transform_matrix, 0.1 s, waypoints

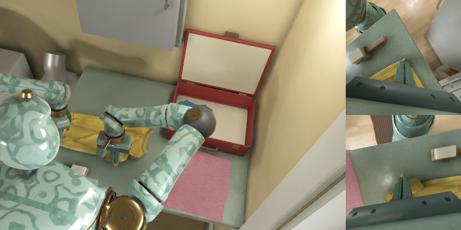R 350 -100 63, -19 -2 -98, -10 99 -1, 2. L 384 141 35, -34 0 -94, 64 73 -23, 2. Base. Camera -136 -354 1114, 57 8 -81, 25 -96 8
right matrix: -0.977 -0.102 -0.188 0.350 -0.099 0.995 -0.025 -0.100 0.189 -0.006 -0.982 0.063; gripper: 0.002
left matrix: -0.688 0.643 -0.338 0.384 0.682 0.731 0.003 0.141 0.249 -0.229 -0.941 0.035; gripper: 0.002
base: 0.000 0.000 0.000

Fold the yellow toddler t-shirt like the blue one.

right matrix: -0.977 -0.099 -0.189 0.360 -0.096 0.995 -0.025 -0.098 0.190 -0.006 -0.982 0.069; gripper: 0.000
left matrix: -0.668 0.625 -0.403 0.390 0.683 0.730 0.000 0.141 0.294 -0.275 -0.915 0.037; gripper: 0.003
